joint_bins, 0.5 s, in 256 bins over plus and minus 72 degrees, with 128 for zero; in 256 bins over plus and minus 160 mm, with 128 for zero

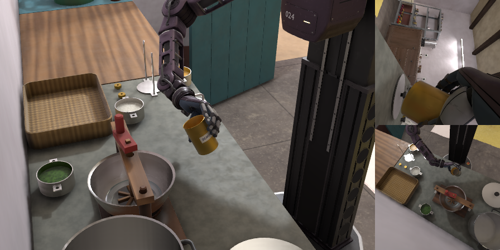R joints 56 40 -97 88 4 35 -6, 450 28 131, 53 73 -43, -61 68 40, 52, tips 16 5 105, 18 71 106, 4 69 105, -11 68 102, -22 73 92. Torso joints 731. Base. Camera 993 802 782, -45 -70 -55, -84 55 -1

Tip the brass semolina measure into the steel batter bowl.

113 116 154 130 146 96 124 117 128 128 128 128 128 128 128 128 128 128 128 128 128 128 128 128 128 128 128
